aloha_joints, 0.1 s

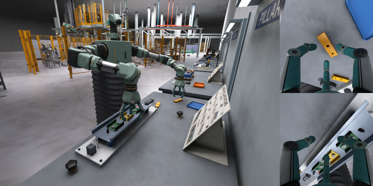R joints 88 50 -101 84 -117 92 -10, 542 -351 135, 0 0 -100, -96 -29 0, 69, tips 0 -42 147, 37 21 147, -37 21 146. L joints 67 49 -82 87 -134 95 -4, 517 325 56, 0 0 -100, 97 -24 0, 60, tips 0 38 146, 33 -19 146, -33 -19 146. Torso joints 448. Base. Camera 980 -823 492, -59 73 -33, 78 63 1
[1.162, 0.854, -1.431, 1.526, -2.335, 1.665, -0.071, 0.42, 0.000, 0.038, 0.146, 0.033, -0.019, 0.146, -0.033, -0.019, 0.146, 1.529, 0.876, -1.763, 1.466, -2.047, 1.600, -0.173, 0.48, 0.000, -0.042, 0.147, 0.037, 0.021, 0.147, -0.037, 0.021, 0.146, 0.448, 0.000, 0.000, 0.000]

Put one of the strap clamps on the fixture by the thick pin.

[1.148, 0.853, -1.426, 1.524, -2.337, 1.650, -0.061, 0.42, 0.000, 0.038, 0.146, 0.033, -0.019, 0.146, -0.032, -0.019, 0.147, 1.529, 0.876, -1.763, 1.465, -2.047, 1.600, -0.173, 0.48, 0.000, -0.043, 0.146, 0.037, 0.021, 0.147, -0.037, 0.022, 0.146, 0.448, 0.000, 0.000, 0.000]
